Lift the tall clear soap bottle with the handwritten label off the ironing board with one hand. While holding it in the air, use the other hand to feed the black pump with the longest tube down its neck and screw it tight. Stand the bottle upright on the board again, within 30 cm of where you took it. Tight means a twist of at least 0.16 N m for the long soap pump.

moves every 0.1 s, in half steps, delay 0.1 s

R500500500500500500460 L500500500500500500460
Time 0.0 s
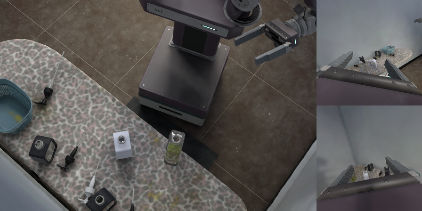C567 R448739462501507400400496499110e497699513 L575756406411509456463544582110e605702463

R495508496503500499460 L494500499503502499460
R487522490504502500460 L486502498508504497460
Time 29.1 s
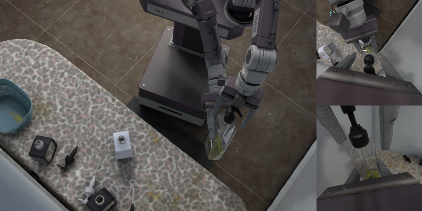C567 R562806351504526404402483491051e536743455 L565786361485595473591503458087e584709442

L498498504516392529500
L498496504516394529500
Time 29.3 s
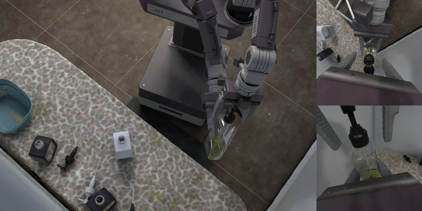C567 R562806351504526404402483491051e536743455 L565786361485595473598517506087e584709441

L498496504513410525500
L499498502511430520500
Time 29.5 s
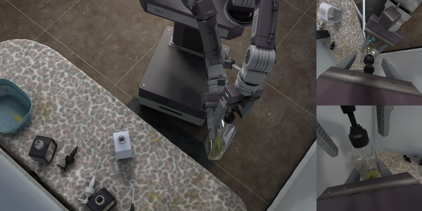C567 R562806351504526404402483491051e536743455 L565786361486595473587525542087e584709441

L499498502506460511500
hold
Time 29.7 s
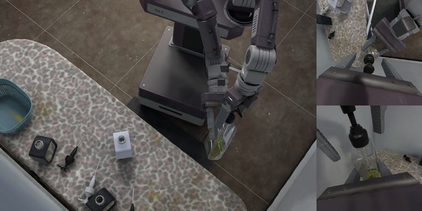C567 R562806351504526404402483491051e536743455 L565786361485595473574528561087e584709441

hold
L498498504500500500460
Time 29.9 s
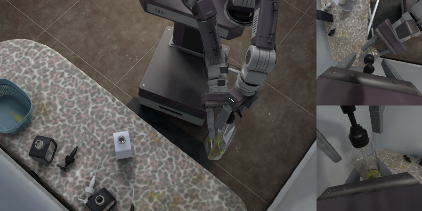C567 R562806351504526404402483491051e536743455 L565786361485595473572529563087e584709441

L498498504500500500460
L499498502500500500460
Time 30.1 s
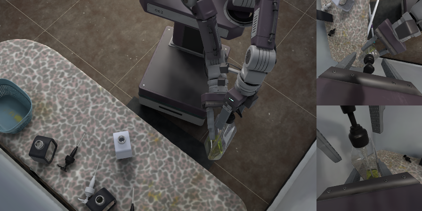C567 R562806351504526404402483491051e536743455 L565786361485595473572529563087e584709441

L499498502498500499460
L498498504498500499479
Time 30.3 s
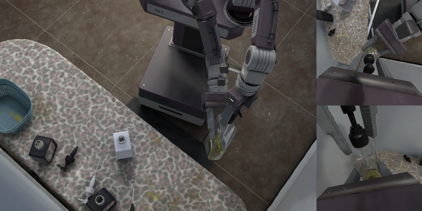C567 R562806351504526404402483491051e536743455 L565786361485595473572529563047e584709441

hold
hold
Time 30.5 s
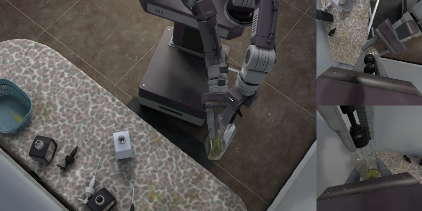C567 R562806351504526404402482491051e536743455 L565786361486595473572529563032e584709442

R499496502
L499498502500504500494
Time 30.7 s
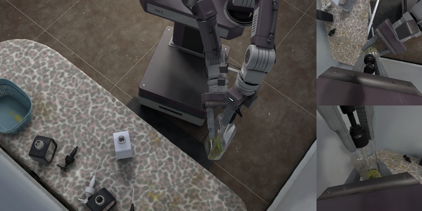C567 R562806351504526404402483491051e536743455 L565786361486595473572529563032e584709442

L499498502498520495500
L499498502494542489500
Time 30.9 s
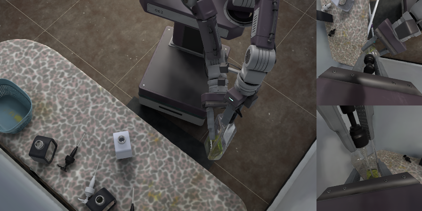C567 R562806351504527404402482491051e536743455 L565786361485595473574529561032e584709442

L498498504489570480500
L498498504485590474500
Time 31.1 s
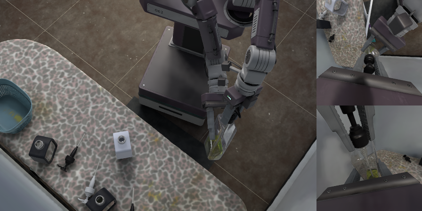C567 R562806351504527404402482491051e536742455 L565786361485595473585526546032e584709441

L498498504484600471500
L498498504484602471500
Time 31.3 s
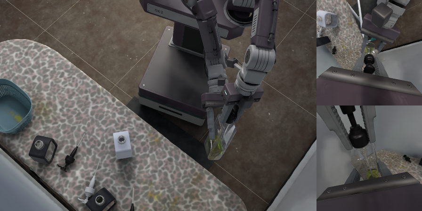C567 R562806351504526404402483491051e536742455 L565786361486595472597518513032e584709442

L498498504486604472500
L498498504486604472500
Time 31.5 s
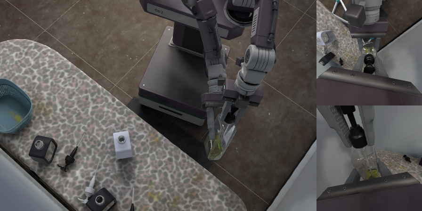C567 R562806351504526404402483491051e536742455 L565786361486595472597508476032e584709442

L498498504484602471500
L498498504484602471500
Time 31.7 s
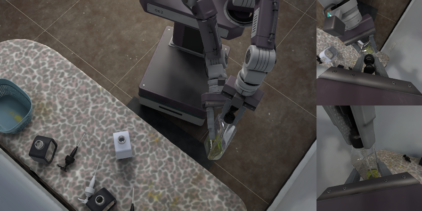C567 R562806351504527404402482491051e536742455 L565786361485595473581496442032e584709442

L498496504487604470500
L498496504487604470500
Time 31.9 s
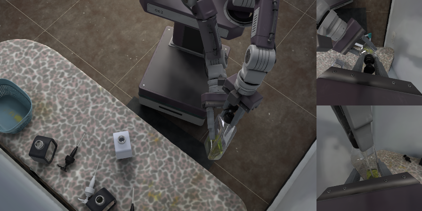C567 R562806351504527404402483491051e536742455 L565786361485595472562487423032e584709442

L500498504484602471500
L500498504484602471500
